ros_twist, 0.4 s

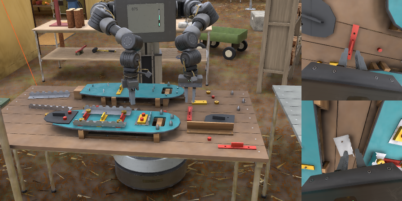R 635 -102 78, 0 -1 -100, 98 21 0, 22. L 652 177 77, 0 0 -100, -21 -98 0, 22. Base. Camera 2108 -79 734, -91 4 -41, 6 100 -3

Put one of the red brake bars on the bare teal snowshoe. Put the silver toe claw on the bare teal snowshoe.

right_twist: {linear: {x: 0.001, y: 0.000, z: -0.019}, angular: {x: 0.00, y: 0.00, z: 0.00}}
right_gripper: {position: 0.022}
left_twist: {linear: {x: -0.001, y: 0.002, z: -0.017}, angular: {x: 0.00, y: 0.00, z: 0.00}}
left_gripper: {position: 0.022}
cmd_vel: {linear: {x: 0.000, y: 0.000}, angular: {z: 0.000}}
